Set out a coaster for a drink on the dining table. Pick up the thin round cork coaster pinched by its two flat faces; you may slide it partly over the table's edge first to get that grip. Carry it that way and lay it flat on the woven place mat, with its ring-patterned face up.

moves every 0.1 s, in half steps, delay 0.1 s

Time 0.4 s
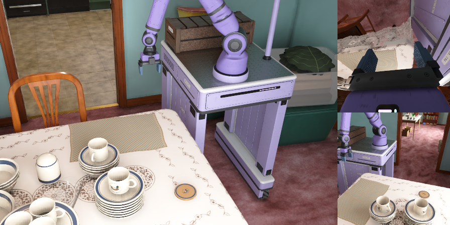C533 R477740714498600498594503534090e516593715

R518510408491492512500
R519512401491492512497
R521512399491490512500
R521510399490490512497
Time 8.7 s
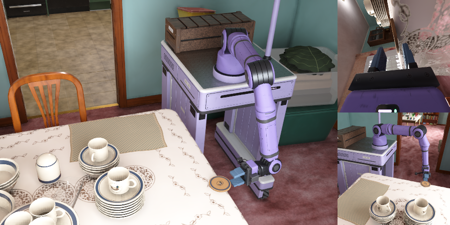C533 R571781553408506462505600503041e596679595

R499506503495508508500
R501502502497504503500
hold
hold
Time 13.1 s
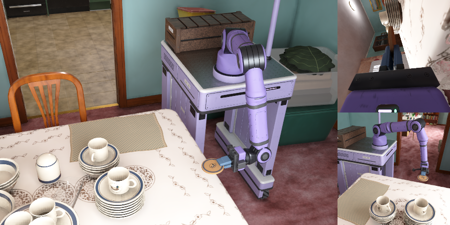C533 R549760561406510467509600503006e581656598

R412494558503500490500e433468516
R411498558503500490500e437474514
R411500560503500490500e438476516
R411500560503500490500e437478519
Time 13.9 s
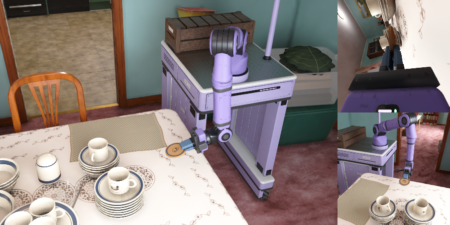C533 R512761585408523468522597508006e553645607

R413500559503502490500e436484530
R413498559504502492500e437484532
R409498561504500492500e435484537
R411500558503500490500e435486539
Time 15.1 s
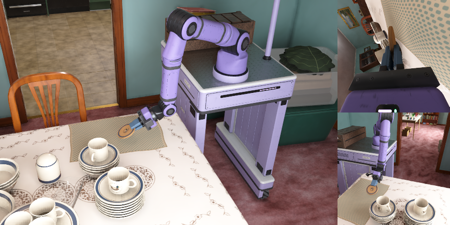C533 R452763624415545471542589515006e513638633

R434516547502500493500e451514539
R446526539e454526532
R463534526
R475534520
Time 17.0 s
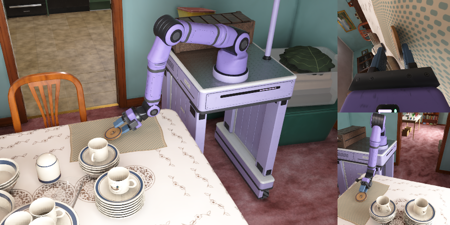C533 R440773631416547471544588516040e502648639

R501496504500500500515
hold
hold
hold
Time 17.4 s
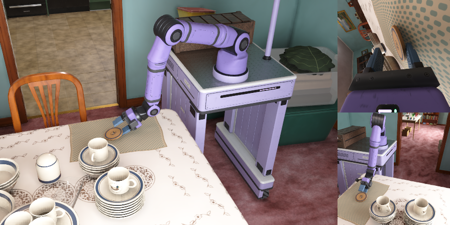C533 R440773632416547471544588516055e502648639

R505498502
R515496505
R525496510
R533494514e501494502
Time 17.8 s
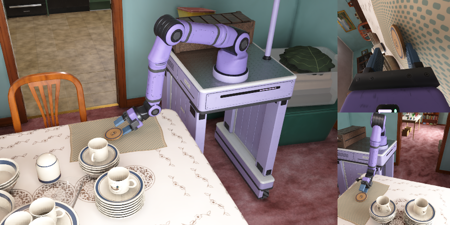C533 R444773633416547471544588516055e503647639

R540486515500500500509
R545468518
R549446518500500500528
R549426518e531426514
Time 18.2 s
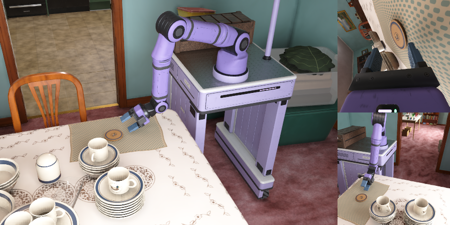C533 R452767636416547472544588516083e506640639

R542418517498500501511
R531426514
R523442511
R515460507
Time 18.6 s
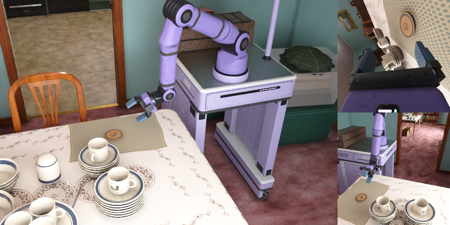C533 R460750639416547471544589515094e513625643

R510478503
R505490502
hold
hold
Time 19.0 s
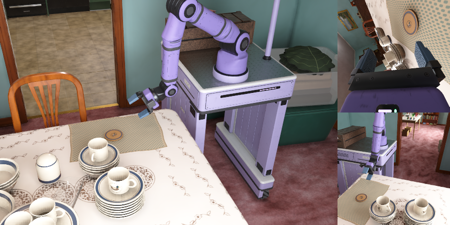C533 R461749639416547471544588515094e515622643

hold
hold
hold
hold
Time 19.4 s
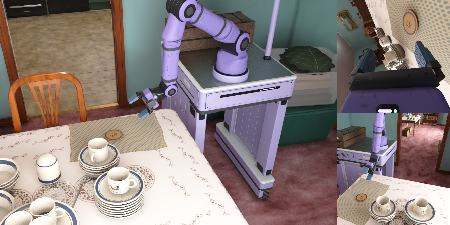C533 R461749639416547471544588515094e515622643

hold
hold
hold
hold
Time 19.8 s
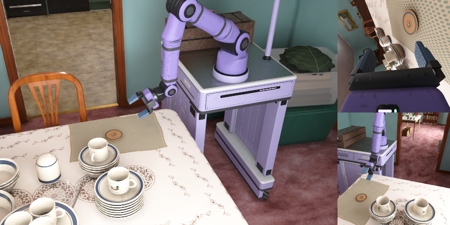C533 R461749639416547471544588515094e515622643

done
